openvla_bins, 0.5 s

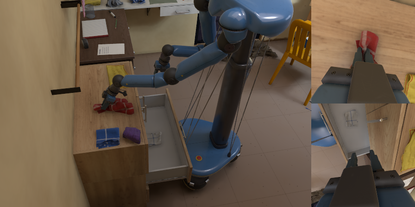R 16 -182 1995, -27 71 65, -95 -7 -32, 40. L -324 19 1808, -49 68 55, -17 -70 70, 12. Base. Camera 2124, 1 -71 -71

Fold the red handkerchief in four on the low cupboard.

128 128 128 128 128 128 108 127 130 130 128 128 129 17 128 128 128
